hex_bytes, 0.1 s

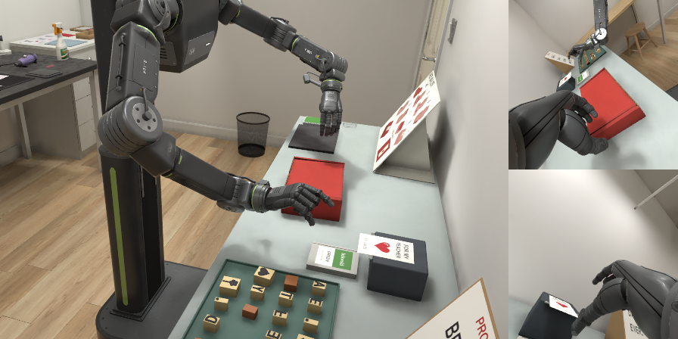R 168 501 833, 85 47 -25, 38 -86 -35, 45, tips 13 -2 105, 13 74 105, 5 37 63, -8 34 55, -18 33 50. L 234 479 1279, 0 100 0, 10 0 100, 35, tips 12 -15 105, 18 -64 105, 3 -63 105, -10 -64 102, -23 -65 92. Base. Camera 1430, 2 44 90, 100 -5 0

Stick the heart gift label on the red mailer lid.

7F27D785580080080090E8008008008007D07FF8008008008008008008008008008008008008008008008FD800800800800800800800800800800800800800800800800800800
